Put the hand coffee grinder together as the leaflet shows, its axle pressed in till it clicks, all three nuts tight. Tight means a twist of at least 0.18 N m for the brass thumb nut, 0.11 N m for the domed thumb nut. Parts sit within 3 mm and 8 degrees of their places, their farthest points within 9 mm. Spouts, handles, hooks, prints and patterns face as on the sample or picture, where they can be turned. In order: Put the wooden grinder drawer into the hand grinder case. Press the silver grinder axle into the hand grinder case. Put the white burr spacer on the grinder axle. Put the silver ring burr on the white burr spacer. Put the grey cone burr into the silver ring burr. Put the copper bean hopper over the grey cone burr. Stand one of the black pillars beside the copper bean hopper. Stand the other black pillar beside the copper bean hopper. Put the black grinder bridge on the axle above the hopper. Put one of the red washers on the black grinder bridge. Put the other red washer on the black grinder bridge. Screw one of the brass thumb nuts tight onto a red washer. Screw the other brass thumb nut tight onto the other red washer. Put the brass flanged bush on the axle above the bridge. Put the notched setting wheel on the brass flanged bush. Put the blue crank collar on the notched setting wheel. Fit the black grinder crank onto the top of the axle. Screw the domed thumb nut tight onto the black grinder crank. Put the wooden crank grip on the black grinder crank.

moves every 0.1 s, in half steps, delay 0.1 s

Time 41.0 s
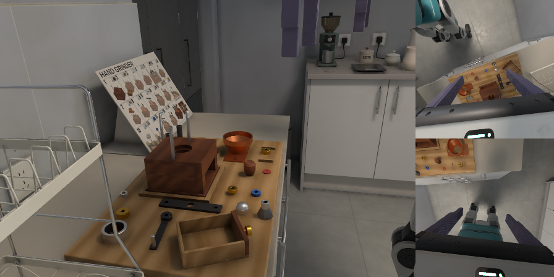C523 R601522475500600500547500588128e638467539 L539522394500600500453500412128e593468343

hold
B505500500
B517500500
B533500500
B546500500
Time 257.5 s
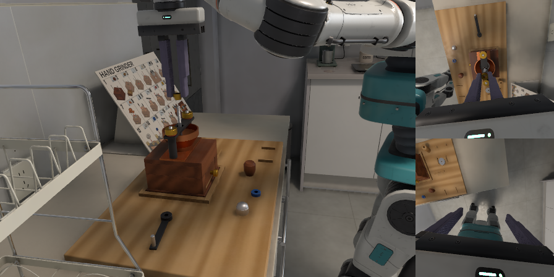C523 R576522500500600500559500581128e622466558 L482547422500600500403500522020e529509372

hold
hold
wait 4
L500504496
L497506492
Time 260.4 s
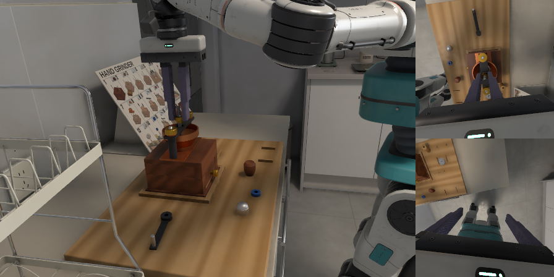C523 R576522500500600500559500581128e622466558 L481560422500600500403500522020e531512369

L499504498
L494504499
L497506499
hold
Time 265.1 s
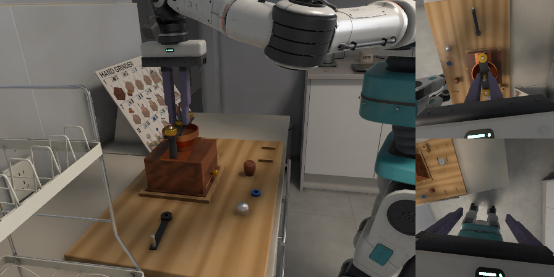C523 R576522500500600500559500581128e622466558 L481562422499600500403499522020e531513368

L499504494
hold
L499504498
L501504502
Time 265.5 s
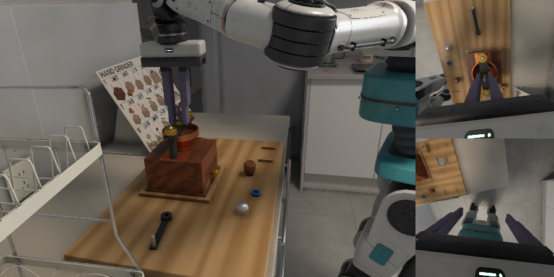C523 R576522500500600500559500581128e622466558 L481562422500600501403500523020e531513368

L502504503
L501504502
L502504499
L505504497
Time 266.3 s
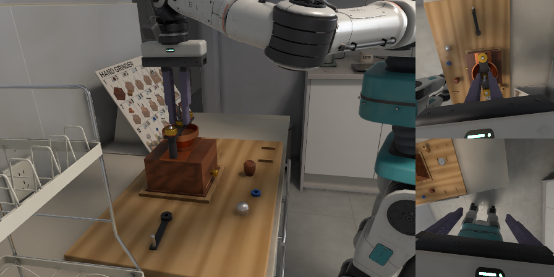C523 R576522500500600500559500581128e622466558 L481562422499600501403499522020e532513368

hold
hold
L499508498
L501512497
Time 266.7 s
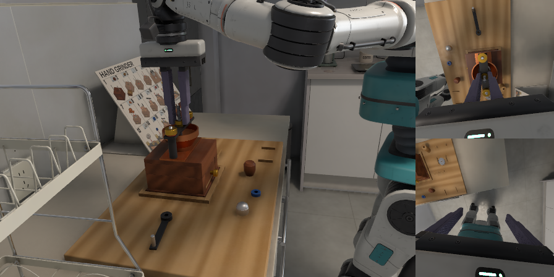C523 R576522500500600500559500581128e622466558 L481562422501600500403500522020e531513369

hold
hold
L500508496
L499506494
L499504494
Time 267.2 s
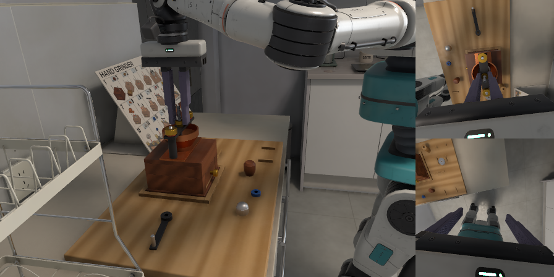C523 R576522500500600500559500581128e622466558 L481562422500600500403499522020e531513368

hold
L499504498
L501504502
hold
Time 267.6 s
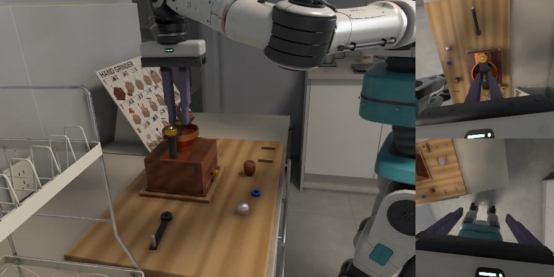C523 R576522500500600500559500581128e622466558 L481562422500600500403500522020e531513368

L501504502
L503504501
L505504497
hold
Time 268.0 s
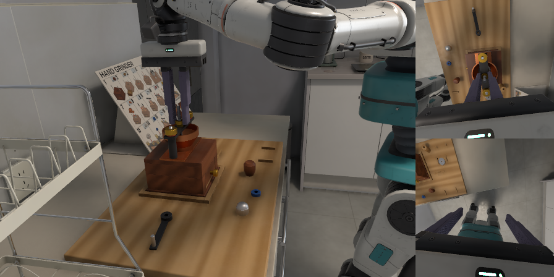C523 R576522500500600500559500581128e622466558 L481562422500600500403500522020e531513369

hold
L499504498
L494504499
hold
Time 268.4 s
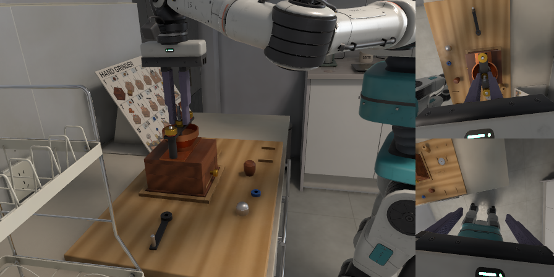C523 R576522500500600500559500581128e622466558 L481562422500600500403500522020e531513368

hold
L497508499
L499512498
L501514497
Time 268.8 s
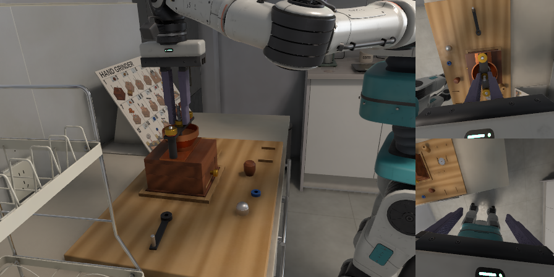C523 R576522500500600500559500581128e622466558 L481562422500600500403500522020e531513369

hold
hold
L499504498
L499492498
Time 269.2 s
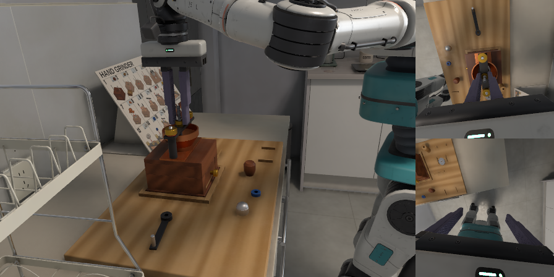C523 R576522500500600500559500581128e622466558 L481562422499600500403499522020e531513368

L499474498
L499456498
L501450497e493482511
L500452500497500499500e493482511
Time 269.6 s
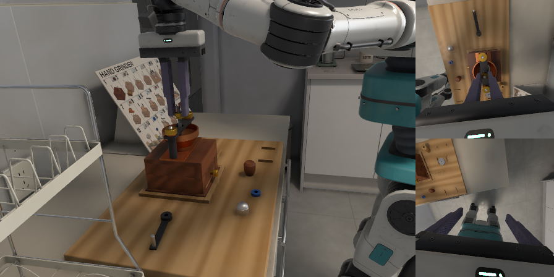C523 R576522500500600500559500581128e622466558 L481556422500600500403500522020e530512369

L500458500
L501464502
L503476508
L504488514
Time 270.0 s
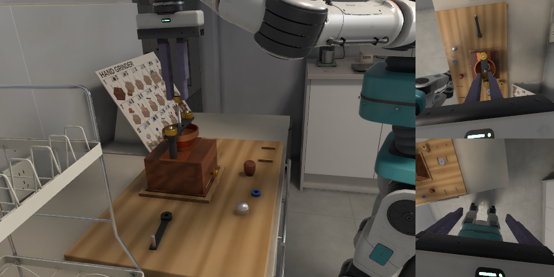C523 R576522500500600500559500581128e622466558 L481548422501600499403501522019e529509372

L502496511
hold
hold
hold
hold
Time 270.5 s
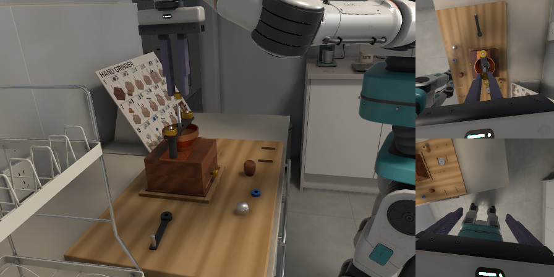C523 R576522500500600500559500581128e622466558 L482547424501600499403501522019e528509373

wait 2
L499502498
L499504494
L499506491503500501500
L499506491
L499508494
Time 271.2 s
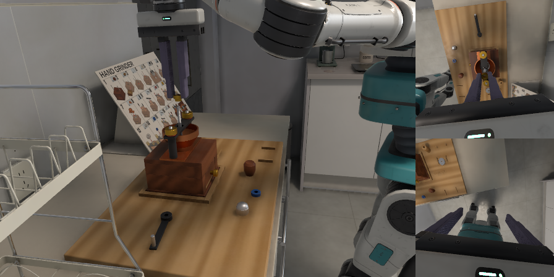C523 R576522500500600500559500581128e622466558 L482548422500600500403500522019e529509372

L499510498
L500512500
L500514500
L500520500
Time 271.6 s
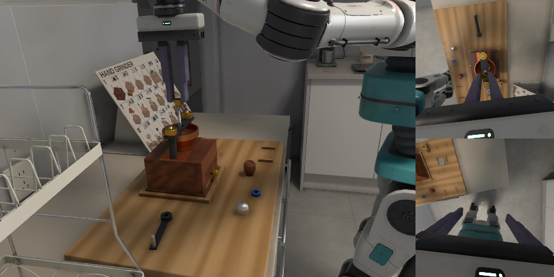C523 R576522500500600500559500581128e622466558 L481550422500600500403500522019e529510371

L500528500
L500536500
L500540500
L500534500
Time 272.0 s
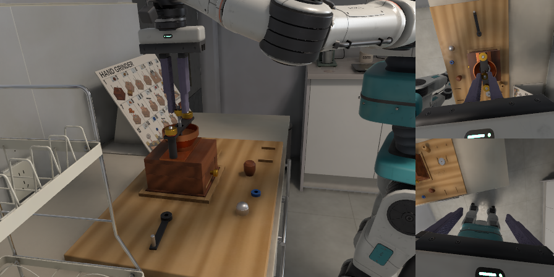C523 R576522500500600500559500581128e622466558 L481557422500600500403500522019e530511370

L500522500
L501510502
hold
hold
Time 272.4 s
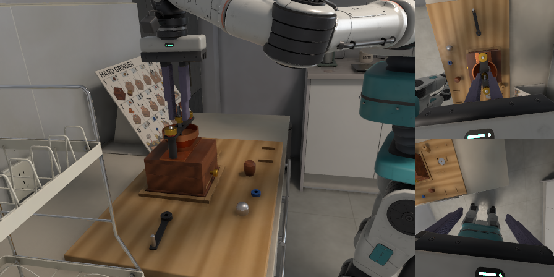C523 R576522500500600500559500581128e622466558 L481560422500600500402500522019e531512369

L499506498
L498504497
L500504500
L500504504
L503504501
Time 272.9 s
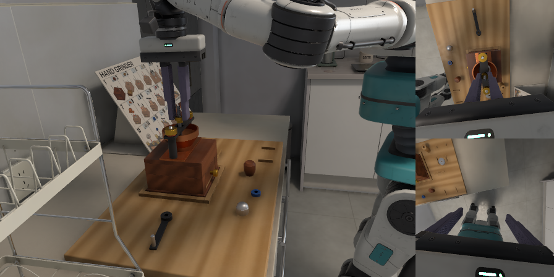C523 R576522500500600500559500581128e622466558 L481560422500600501403500522019e531512369

L503502498500500500500
L499498498
L496500500
hold
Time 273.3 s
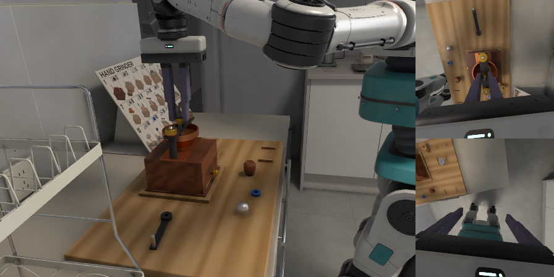C523 R576522500500600500559500581128e622466558 L481560422500600500403500522019e531512369

L500504500
L502504499
hold
hold
